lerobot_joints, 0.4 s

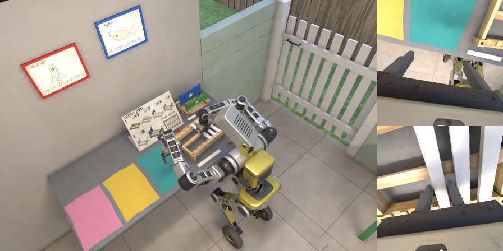R joints 103 11 -93 86 103 -91 70, 430 15 77, -1 0 -100, 10 -100 0, 35. L joints 10 129 11 106 134 -98 19, 308 371 248, 0 0 -100, 0 -100 0, 110. Torso joints 241. Base. Camera -560 806 1606, 55 -37 -75, -62 -78 -7
{"right_j1.pos": 102.8, "right_j2.pos": 10.6, "right_j3.pos": -92.8, "right_j4.pos": 86.1, "right_j5.pos": 102.8, "right_j6.pos": -90.7, "right_j7.pos": 69.6, "right_grip.pos": 32, "left_j1.pos": 10.3, "left_j2.pos": 129.0, "left_j3.pos": 10.6, "left_j4.pos": 106.1, "left_j5.pos": 133.5, "left_j6.pos": -97.6, "left_j7.pos": 19.3, "left_grip.pos": 100, "t1.pos": 240.7, "forward.pos": 0.0, "left.pos": 0.0, "turn_left.pos": 0.0}

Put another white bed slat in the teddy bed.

{"right_j1.pos": 104.1, "right_j2.pos": 10.3, "right_j3.pos": -91.5, "right_j4.pos": 85.4, "right_j5.pos": 104.0, "right_j6.pos": -92.4, "right_j7.pos": 69.5, "right_grip.pos": 32, "left_j1.pos": 10.3, "left_j2.pos": 129.0, "left_j3.pos": 10.6, "left_j4.pos": 106.1, "left_j5.pos": 133.5, "left_j6.pos": -97.5, "left_j7.pos": 19.3, "left_grip.pos": 100, "t1.pos": 240.8, "forward.pos": -0.1, "left.pos": 0.0, "turn_left.pos": 0.0}
